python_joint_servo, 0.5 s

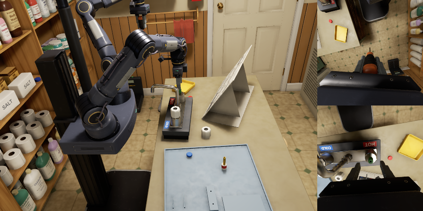R joints -34 55 21 78 -32 70 69, 414 142 168, 0 0 -100, 6 100 0, 58. L joints -23 -28 -38 89 -37 105 45, 189 491 381, 0 -1 -100, -94 34 -1, 29. Torso joints 575. Base. Camera 489 -1055 867, -14 81 -57, 99 10 -10
right.servo_j([-0.585, 0.956, 0.364, 1.354, -0.566, 1.213, 1.201])
right.gripper.move(0.058)
left.servo_j([-0.395, -0.487, -0.662, 1.558, -0.651, 1.827, 0.788])
left.gripper.move(0.029)
torso.move(0.575)
base.move(0.000, 0.000, 0.000)

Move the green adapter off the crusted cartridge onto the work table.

right.servo_j([-0.587, 0.984, 0.351, 1.369, -0.575, 1.170, 1.213])
right.gripper.move(0.034)
left.servo_j([-0.395, -0.486, -0.662, 1.557, -0.650, 1.827, 0.787])
left.gripper.move(0.000)
